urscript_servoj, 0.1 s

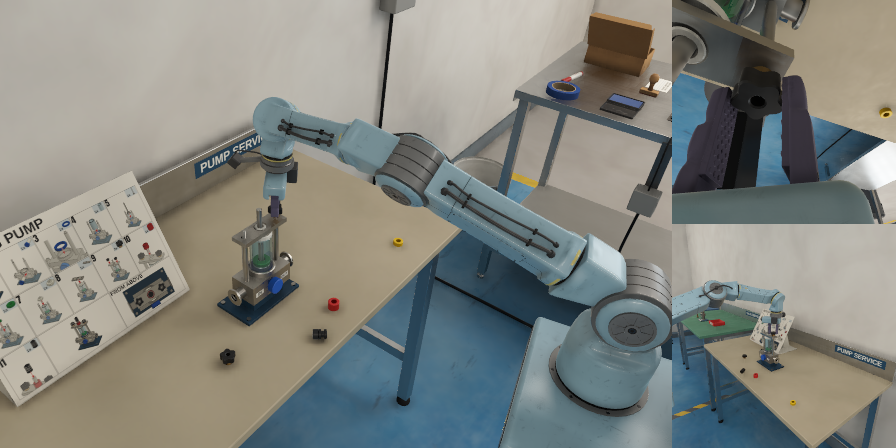R joints -4 67 -40 43 -114 -94 -19, 759 -92 1015, 2 2 -100, 43 -91 -1, 31. Torso joints 596. Base. Camera 219 840 1752, 32 -74 -59, -90 -43 5
servoj([-0.0753, 1.1694, -0.6975, 0.7430, -1.9813, -1.6339, -0.3373])
rq_move(146)
set_torso([0.596])
set_base([0.000, 0.000, 0.0000])

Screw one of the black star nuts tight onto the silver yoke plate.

servoj([-0.1199, 1.1494, -0.7614, 0.8357, -1.9536, -1.5874, 0.0853])
rq_move(185)
set_base([0.000, 0.000, 0.0001])
